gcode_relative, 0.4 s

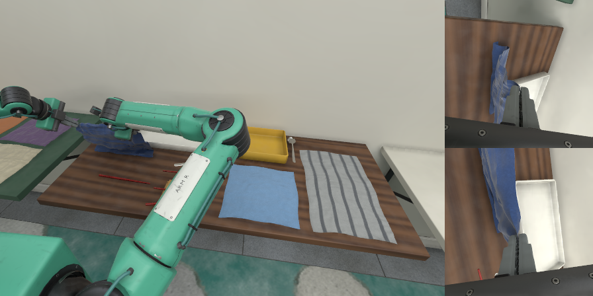R 672 -44 184, 64 14 -75, 77 -4 64, 2. L 683 202 188, 62 -21 -76, 77 -4 64, 2. Base. Camera -41 -431 698, 78 4 -62, 8 -100 4

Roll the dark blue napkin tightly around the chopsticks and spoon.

T1 G91 G1 X-40.4 Y-0.9 Z-36.7 A-0.5 B1.4 C-0.4 S4.5
T2 G91 G1 X-40.9 Y-0.6 Z-37.8 A0.6 B0.7 C0.6 S0.1
